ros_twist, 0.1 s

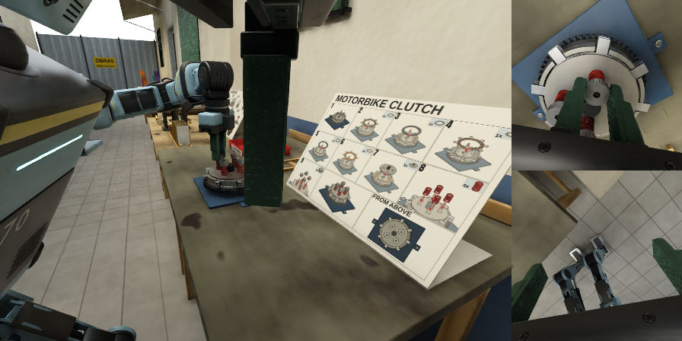R 398 -338 253, 0 0 -100, -35 -94 0, 110. L 430 263 98, -1 0 -100, 57 82 0, 23. Base. Camera 389 -398 307, 21 91 -36, 98 -22 1

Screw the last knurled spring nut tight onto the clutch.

right_twist: {linear: {x: 0.000, y: 0.000, z: 0.000}, angular: {x: 0.00, y: 0.00, z: 0.00}}
right_gripper: {position: 0.110}
left_twist: {linear: {x: 0.000, y: 0.000, z: 0.000}, angular: {x: 0.00, y: 0.00, z: 0.00}}
left_gripper: {position: 0.034}
cmd_vel: {linear: {x: 0.000, y: 0.000}, angular: {z: 0.00}}
